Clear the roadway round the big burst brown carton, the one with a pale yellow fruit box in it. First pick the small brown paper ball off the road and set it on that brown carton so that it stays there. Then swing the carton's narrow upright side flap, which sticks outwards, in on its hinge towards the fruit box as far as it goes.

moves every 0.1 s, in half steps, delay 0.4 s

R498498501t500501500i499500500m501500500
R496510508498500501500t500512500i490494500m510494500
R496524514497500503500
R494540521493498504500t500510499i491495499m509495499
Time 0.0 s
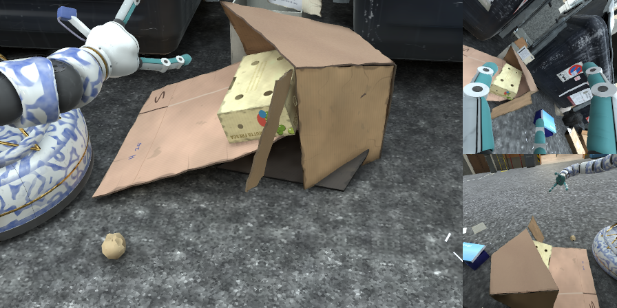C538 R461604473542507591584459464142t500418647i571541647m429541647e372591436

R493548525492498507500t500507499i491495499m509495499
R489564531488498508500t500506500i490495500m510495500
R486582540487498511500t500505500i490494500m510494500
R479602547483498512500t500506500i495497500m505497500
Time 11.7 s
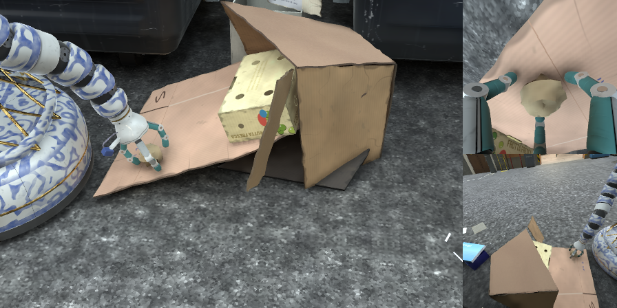C538 R439734550540591507468507594086t500450646i546527646m457525646e377626509

Ri499498501
Ri498498501
hold
hold
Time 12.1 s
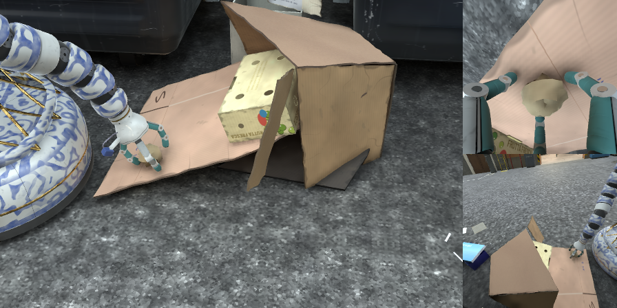C538 R439734550540591507468507594086t500450646i546527646m457525646e377626509

Ri498499500
hold
hold
R494496502i499499500
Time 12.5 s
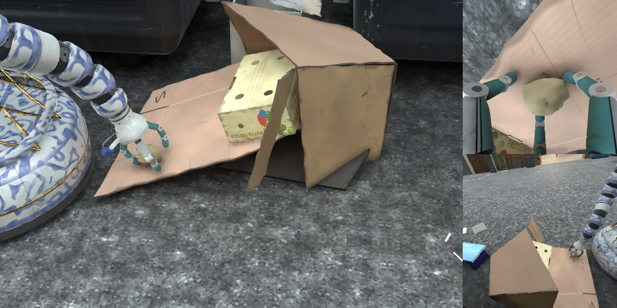C538 R439734550540591507468507594085t500450646i544525647m457525646e377626509

R489492504
R483492506
R480492504i500501499
hold
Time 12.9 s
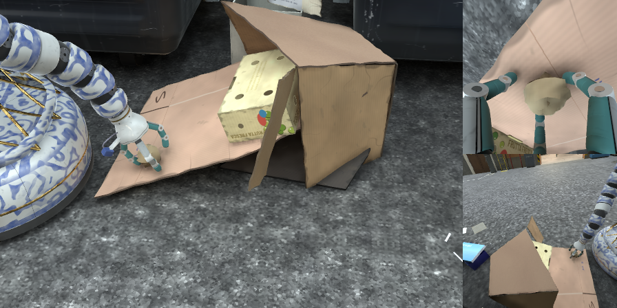C538 R439734550540591507468507594084t500450646i543525647m457525646e377626509

Ri501501500
hold
hold
hold
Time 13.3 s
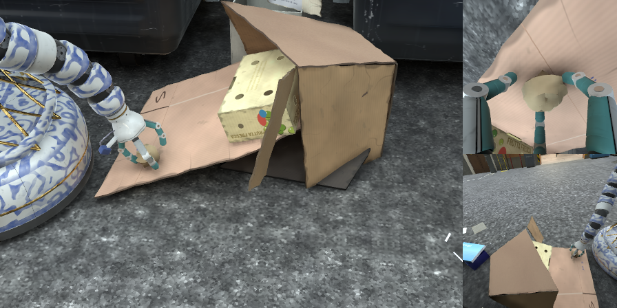C538 R437733551540591507468507594083t500450646i543524646m457525646e375626508

R496496501t500506500i495497500m505497500
R496492501t500512500i490494500m510494500e501496491
R496490501t500512500i490494500m510494500e501496491
R497492499t500503500i497498500m503498500e501496491
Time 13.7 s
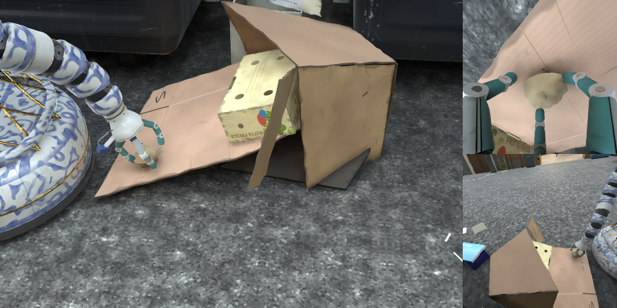C538 R436733551540591507468507594084t500450646i544525647m457525646e375626508

R495486497t500504499i494497499m505497499e498496488
R494478494t500508499i490494498m510494498
R495464477501502502500t500510498i488493497m512493497
R495456453501508504500
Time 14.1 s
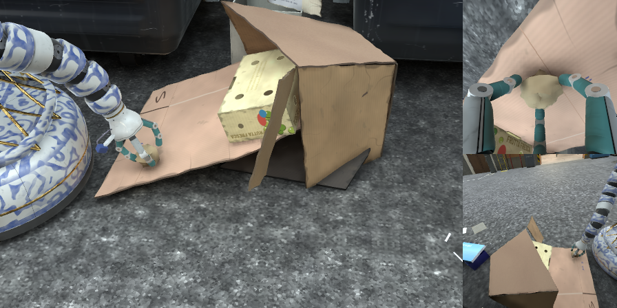C538 R436732551540591507468507594066t500460647i536521647m464521646e375625507

R501456424505516509500
R505464398507524515500
R509484377509532520500
R517500377512538524500
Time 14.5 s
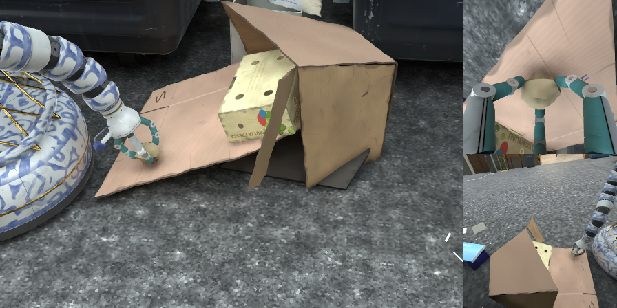C538 R435728548540592506468507595058t500463646i532518646m468518646e374623501

R520522380512540525500
R518542385512540525500
R516558400509536522500
R514568420508530518500
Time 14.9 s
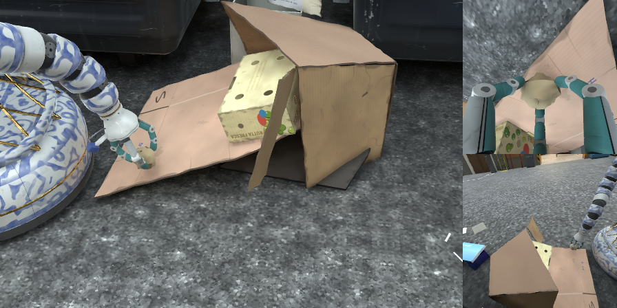C538 R436723532532594505481501598057t500464646i532518646m469518646e377617487

R512572446504522513500
R505570463
R503556484
R502542493
